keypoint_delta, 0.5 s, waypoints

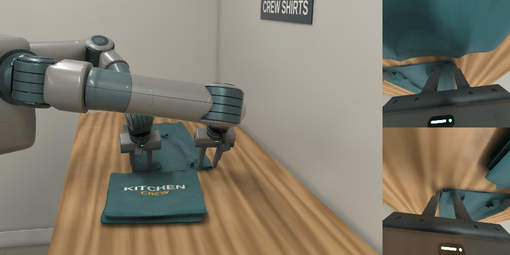R 58 543 1566, -14 82 56, -98 -5 -17, 41. L -170 544 1524, -6 82 57, -98 5 -18, 40. Base. Camera 564, 0 26 97, 100 0 0

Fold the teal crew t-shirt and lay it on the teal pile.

R499504499492500501504500502 L501505499506499503495499500 B500500500
